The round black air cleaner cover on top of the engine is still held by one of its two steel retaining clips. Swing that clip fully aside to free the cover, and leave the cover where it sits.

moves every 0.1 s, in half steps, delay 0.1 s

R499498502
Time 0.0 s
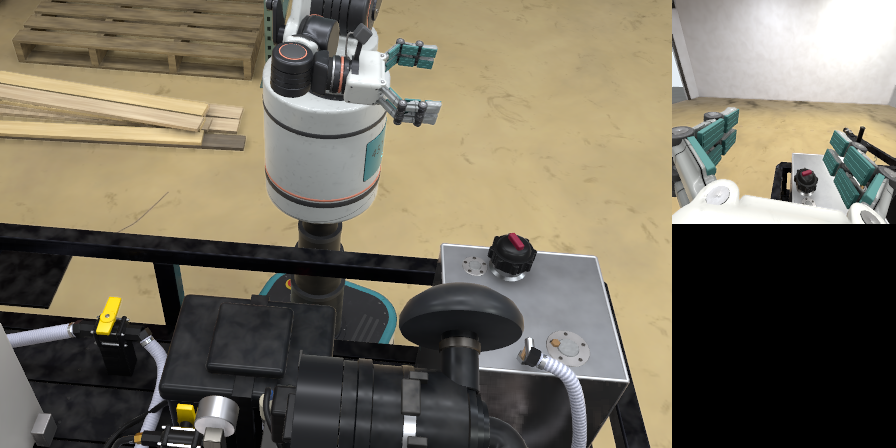C545 R554672512600507499498520402120e507577569

R488500493500502502500
R472502478502506508500
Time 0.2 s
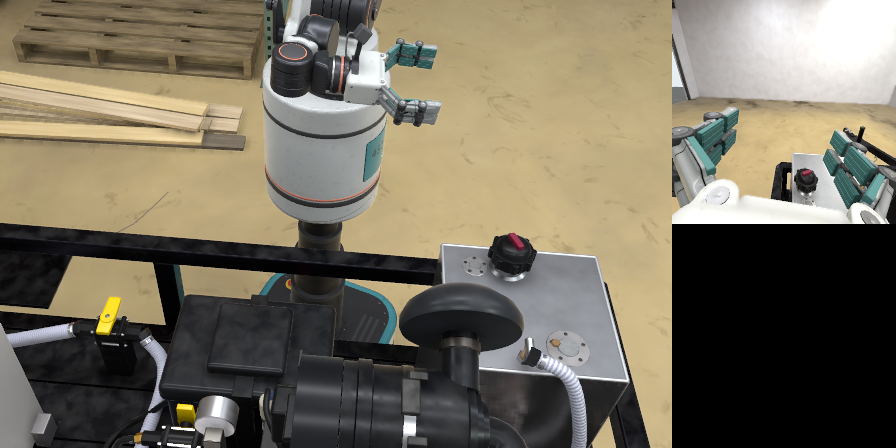C545 R553672512600507499497521402120e507577569

R452506458502508514500
R436508442502512518500
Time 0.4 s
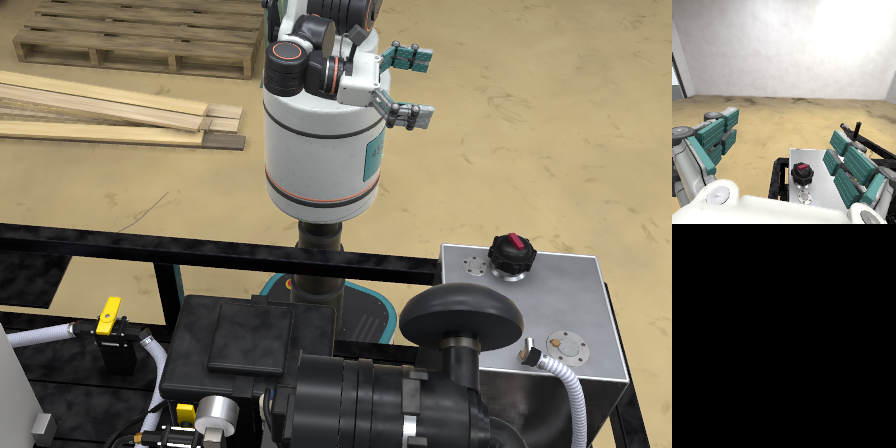C545 R549673509599511496494521402120e507577570

R427510430503516520500
R424512427503516522500
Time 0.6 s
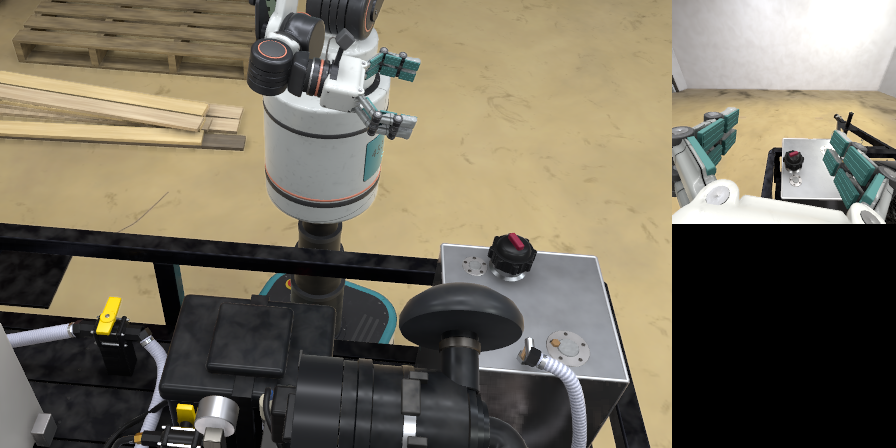C545 R542674502598518492488522403120e506577571

R424514427503516522500
R426514426503516522500
